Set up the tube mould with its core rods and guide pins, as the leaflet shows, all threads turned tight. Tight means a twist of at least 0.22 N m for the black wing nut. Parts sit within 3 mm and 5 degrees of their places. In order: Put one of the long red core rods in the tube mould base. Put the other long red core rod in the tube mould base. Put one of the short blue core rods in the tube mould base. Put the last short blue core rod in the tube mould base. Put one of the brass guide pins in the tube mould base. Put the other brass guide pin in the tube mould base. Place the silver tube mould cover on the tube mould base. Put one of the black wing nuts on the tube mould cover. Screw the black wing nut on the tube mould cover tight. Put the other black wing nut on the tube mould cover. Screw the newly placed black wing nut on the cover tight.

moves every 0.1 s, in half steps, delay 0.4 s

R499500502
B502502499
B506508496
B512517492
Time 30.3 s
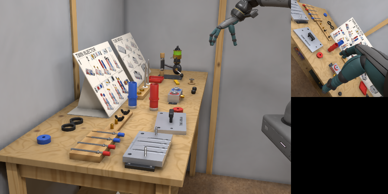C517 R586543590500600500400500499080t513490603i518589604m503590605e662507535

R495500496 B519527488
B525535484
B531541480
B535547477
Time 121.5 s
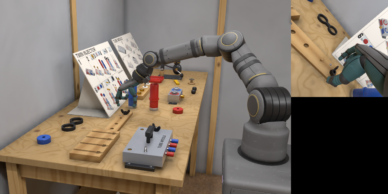C517 R482604563501600500402501522035t513507605i513572605m505537562e575539524

R502506504500496500500
R505512509500490500500
R507520511500490500500
R505524509500492500500
R502526504
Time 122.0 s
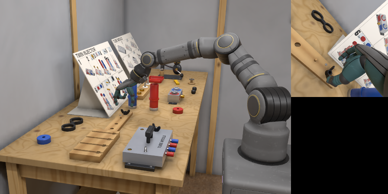C517 R481604565500600500403500524035t513507605i513572605m505537562e574540525

R500526500
R498518499
hold
hold
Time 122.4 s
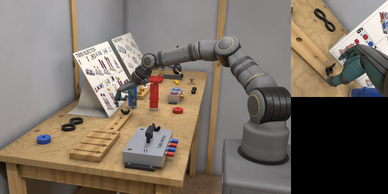C517 R482607567500600500402500518035t513507605i513572605m505537562e574543527

hold
Ri500496500
Rt500502500i500494500
Ri500494500
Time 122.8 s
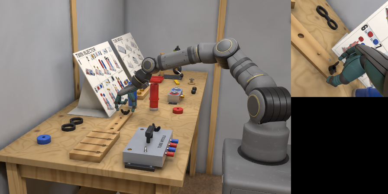C517 R482610567500600500402500518035t513507605i513572605m505537562e574544527

Rt500503500i500495500
Rt500504500i500495500
Rt500504500i500495500
Rt500504500i500496500
Rt500504500i500496500
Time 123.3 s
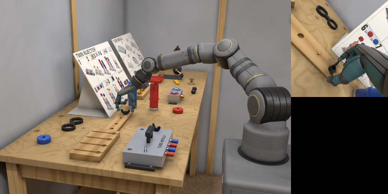C517 R482610567500600500402500518030t513509605i513566605m505537562e574544527

Rt500502500i500499500
Rt500506499i500495499m500500499
R501496498t500509499i501491499m500500497e506504505
R502478494e508492499
R504458483500502500500t500510499i501490498m500500497
R509440453500510500500t501511499i501489498m500500497
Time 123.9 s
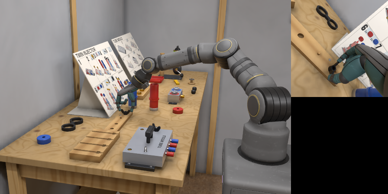C517 R482610567500600500402500518025t513512605i513562605m505537562e574544527

R515436420500516500500i501490498
R520440395500522500500m500500497
R523448385500524500500
R524456381498526499500
